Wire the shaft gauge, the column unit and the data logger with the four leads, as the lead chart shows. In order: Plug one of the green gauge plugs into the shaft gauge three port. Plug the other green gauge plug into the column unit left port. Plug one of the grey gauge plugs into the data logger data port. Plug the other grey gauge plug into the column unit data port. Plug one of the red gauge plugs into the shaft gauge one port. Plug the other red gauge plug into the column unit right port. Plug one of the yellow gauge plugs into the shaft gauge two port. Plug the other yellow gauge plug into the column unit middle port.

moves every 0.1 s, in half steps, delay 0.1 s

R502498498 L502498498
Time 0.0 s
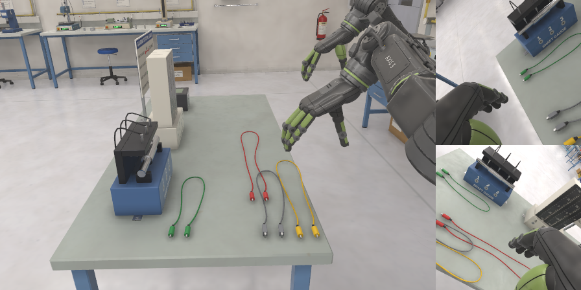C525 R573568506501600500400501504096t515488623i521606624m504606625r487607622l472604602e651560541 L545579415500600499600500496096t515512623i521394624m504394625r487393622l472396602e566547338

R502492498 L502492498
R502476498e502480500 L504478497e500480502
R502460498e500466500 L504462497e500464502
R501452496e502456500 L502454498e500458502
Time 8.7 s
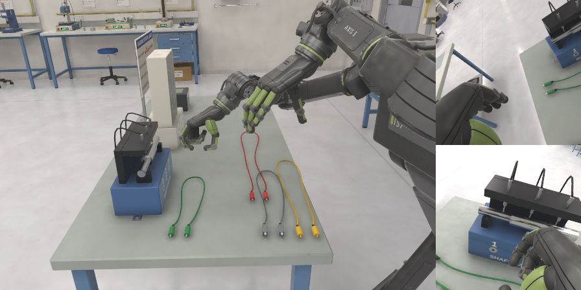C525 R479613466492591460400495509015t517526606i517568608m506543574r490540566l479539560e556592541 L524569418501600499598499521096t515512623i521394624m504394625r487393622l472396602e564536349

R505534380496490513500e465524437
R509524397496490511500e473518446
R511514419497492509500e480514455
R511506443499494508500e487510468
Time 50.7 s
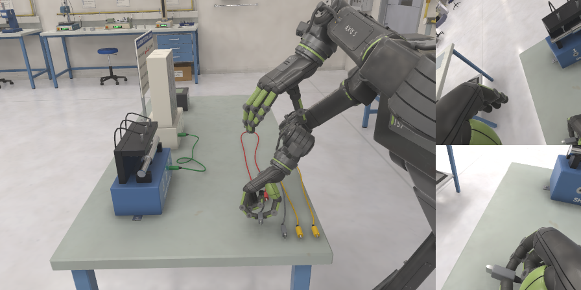C525 R520637427502587450401507508002t518534606i518557608m506545563r490542557l478542552e557614522 L524569418501600499598499521096t515512623i521394624m504394625r487393622l472396602e564536349

R503448530480518479500e498480525
R501450532480520479500e502484526
R503454532480520477500e506488525
R505460530480520477500e510490527
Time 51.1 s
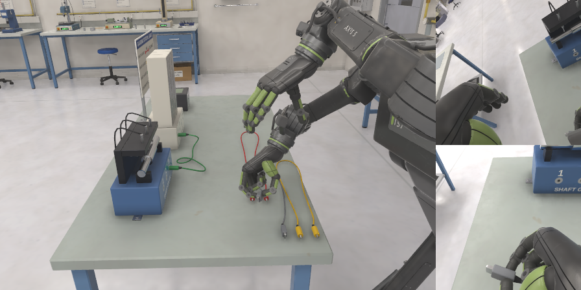C525 R520625433507578438405525520002t518534606i518557608m506545563r490542557l478542551e557610527 L524569418501600499598499521096t515512623i521394624m504394625r487393622l472396602e564536349

R507470529480520477500
R507480531480520477500
R509490531480520477500
R511494529478520477500
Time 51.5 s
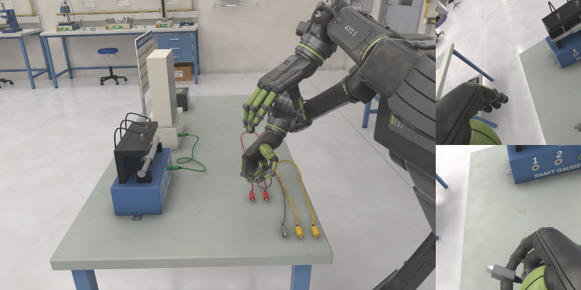C525 R521618439509566425415544529002t518534606i518557608m506545563r490542557l478542551e561608533 L524569418501600499598499521096t515512623i521394624m504394625r487393622l472396602e564536349

R511494529478520477500
R511496531480522477500
R513496530480522477500
R513494528480520479500
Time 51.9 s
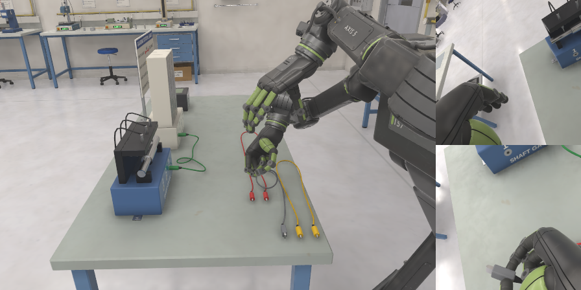C525 R522617446506551414430563533002t518534606i518557608m506545563r490542557l478542551e568608540 L524569418501600499598499521096t515512623i521394624m504394625r487393622l472396602e564536349

R511496529480520479500
R511496529480520477500
R513494528480520477500e538484534
R513494528478520477500
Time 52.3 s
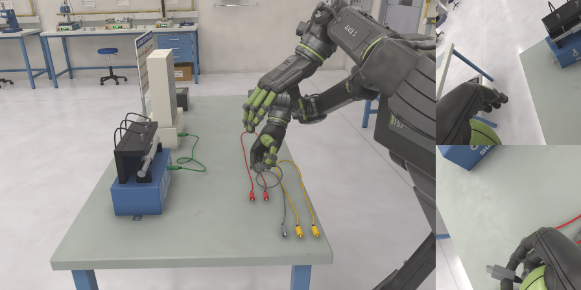C525 R524616452499537407447579532002t518534606i518557608m506545563r490542557l478542551e577607547 L524569418501600499598499521096t515512623i521394624m504394625r487393622l472396602e564536349

R513496528478520477500
R513496528480520477500
R514494526480520477500
R514494526480522477500
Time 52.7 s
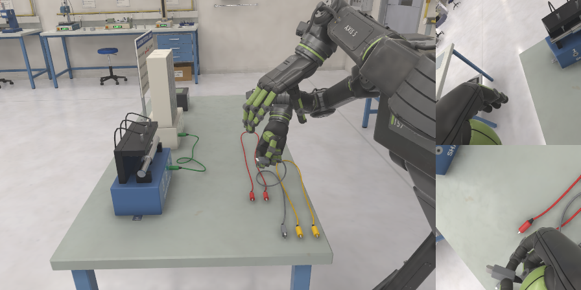C525 R526614458490523403467591525002t518534606i518557608m507545563r490542557l478542551e586603553 L525569418501600499598499521096t515512623i521394624m504394625r487393622l472396602e564536349

R513496528480522479500
R513496528480520479500
R512494526480518479500
R512494522483518481500
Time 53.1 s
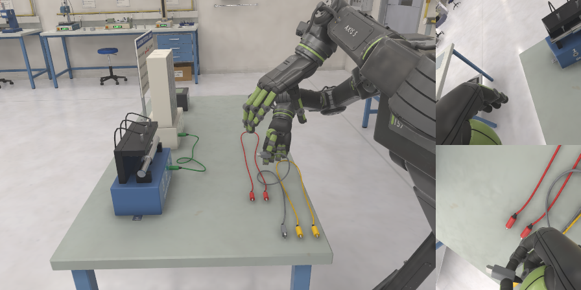C525 R528613465477511403486598514002t518534606i518557608m506545563r490542557l478542551e597603556 L524569418501600499598499521096t515512623i521394624m504394625r487393622l472396602e564536349

R511496516485514484500
R508496509490510489500
R505498503
R502498500
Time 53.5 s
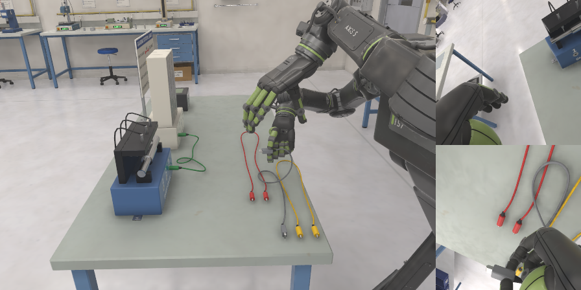C525 R530612469467504406499600504002t518534606i518557608m506545563r490542557l478542551e604605556 L525569418501600499598499521096t515512623i521394624m504394625r487393622l472396602e564536349

R502498500500500500500
hold
hold
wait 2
R503496495
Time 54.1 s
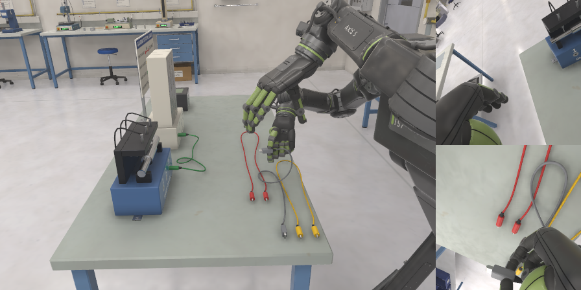C525 R530612469467503406500600504002t518534606i518557608m506545563r490542557l478542551e605605556 L524569418501600499598499521096t515512623i521394624m504394625r487393622l472396602e564536349

hold
hold
hold
B500499500
B499496500
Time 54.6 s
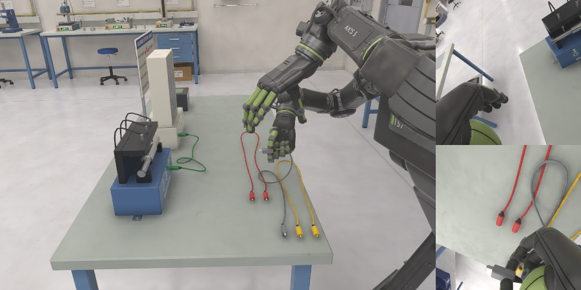C525 R530612469467503406500600504002t518534606i518557608m506545563r490542557l478542551e605605556 L524569418501600499598499521096t515512623i521394624m504394625r487393622l472396602e564536349

B499492500
B498488499
B497484499
B497480499
